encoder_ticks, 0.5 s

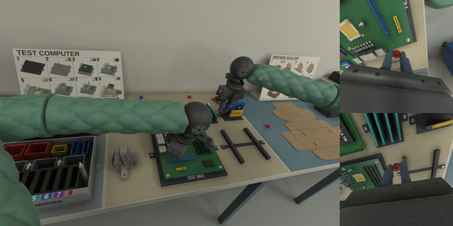R joints 84 49 -80 112 -92 96 -117, 721 -202 934, 0 1 -100, 0 -100 -1, 20. L joints 87 40 -92 136 79 -100 149, 530 100 894, 12 18 -98, -81 58 0, 21. Torso joints 586. Base. Camera 208 247 1380, 72 -27 -64, -23 -96 14
2998,2606,1134,3326,997,3136,714,20,3040,2507,1005,3593,2950,911,3746,21,586,0,0,2048

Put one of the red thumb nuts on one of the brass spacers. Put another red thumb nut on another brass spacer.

2997,2606,1133,3324,996,3135,712,16,3007,2511,981,3629,2920,909,3815,16,587,0,0,2048
